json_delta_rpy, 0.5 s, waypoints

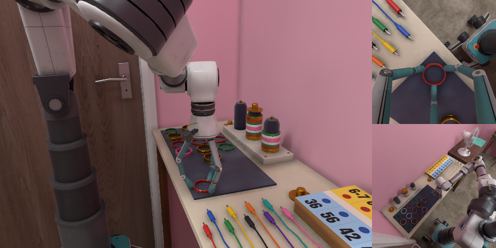R 371 -245 17, 0 0 -100, -26 97 0, 53, tips 0 -32 199, 29 17 199, -29 17 199. Base. Camera 170 -869 416, 23 92 -32, 97 -25 -4

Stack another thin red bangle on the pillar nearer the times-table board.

{"arm": {"position": {"x": 28.8, "y": 13.2, "z": 45.1}, "rotation": {"roll": 0.0, "pitch": -0.2, "yaw": -0.6}, "grip": 0.22, "thumb": {"thumb_x": 0.0, "thumb_y": 10.8, "thumb_z": -2.5}, "index": {"index_x": -15.2, "index_y": -9.5, "index_z": -3.8}, "middle": {"middle_x": 14.9, "middle_y": -8.5, "middle_z": -3.7}}, "base": {"forward": -0.1, "left": -0.2, "turn_left": 0.0}}
